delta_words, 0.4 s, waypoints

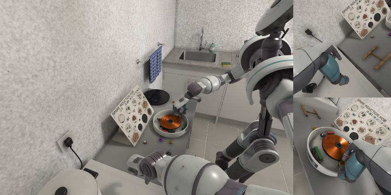R 230 872 1011, -1 100 -1, -98 -1 -19, 8, tips 24 37 133, 27 76 135, 9 54 91. L -67 747 433, -1 100 0, 77 1 -63, 50, tips 21 -10 153, 21 -106 155, 8 -54 93. Base. Camera 1702, -2 56 83, 100 4 0

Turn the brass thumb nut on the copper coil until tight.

R right 2 cw 21 close 8t500503499i500496499m500500499 L right 0 close 1t500500500i500500500m500500499 B500500500
